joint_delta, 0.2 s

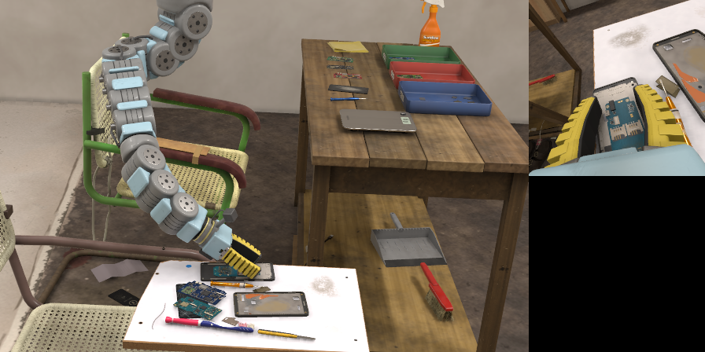R joints 55 28 -36 -7 60 -20 72, 679 235 21, -1 82 -57, 100 2 0, 49. Torso joints 5. Base. Camera 2273 261 962, -91 -1 -41, -3 100 4

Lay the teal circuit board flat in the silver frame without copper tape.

R488514500494547496486540 T501 B500500500
